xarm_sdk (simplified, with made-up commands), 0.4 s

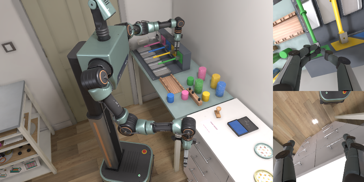R 508 -245 931, 0 0 -100, 0 100 0, 126, tips 0 -75 146, 12 74 147, -12 74 147. L 381 679 1047, -7 -6 -100, -14 99 -5, 7, tips 0 13 145, 12 -11 147, -12 -10 146. Base. Camera 474 -889 1976, -23 71 -66, 97 21 -10
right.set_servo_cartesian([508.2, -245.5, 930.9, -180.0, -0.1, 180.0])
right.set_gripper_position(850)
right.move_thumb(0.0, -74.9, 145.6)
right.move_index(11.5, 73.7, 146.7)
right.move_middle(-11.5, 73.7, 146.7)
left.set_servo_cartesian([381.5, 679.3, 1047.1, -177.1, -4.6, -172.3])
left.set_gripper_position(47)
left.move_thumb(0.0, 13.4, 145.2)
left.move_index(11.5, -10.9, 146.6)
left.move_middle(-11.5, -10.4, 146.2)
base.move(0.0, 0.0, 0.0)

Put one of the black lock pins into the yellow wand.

right.set_servo_cartesian([508.1, -245.4, 931.0, -180.0, -0.1, 180.0])
right.move_index(11.5, 73.6, 146.8)
right.move_middle(-11.5, 73.6, 146.8)
left.set_servo_cartesian([343.7, 760.1, 1040.7, -178.1, -1.1, -164.5])
left.set_gripper_position(0)
left.move_thumb(0.0, 6.7, 142.8)
left.move_index(11.5, -5.1, 144.6)
left.move_middle(-11.5, -5.8, 144.2)
